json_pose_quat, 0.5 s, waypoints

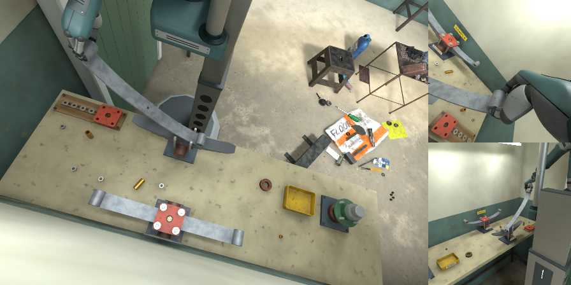R 201 413 424, 21 -1 -98, 6 100 1, 11, tips 16 28 123, 15 64 123, 7 45 63. Base. Camera -97 741 866, -10 -41 -91, -95 -23 21
{"arm": {"position": [0.201, 0.413, 0.424], "rotation": [0.107, 0.031, 0.994, 0.000], "gripper": 0.011, "thumb": [0.016, 0.028, 0.123], "index": [0.015, 0.064, 0.123], "middle": [0.007, 0.045, 0.063]}, "base": [0.000, 0.000, 0.000]}

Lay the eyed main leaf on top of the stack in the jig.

{"arm": {"position": [0.240, 0.410, 0.343], "rotation": [0.141, 0.030, 0.990, -0.006], "gripper": 0.000, "thumb": [0.019, 0.062, 0.107], "index": [0.021, 0.037, 0.114]}}
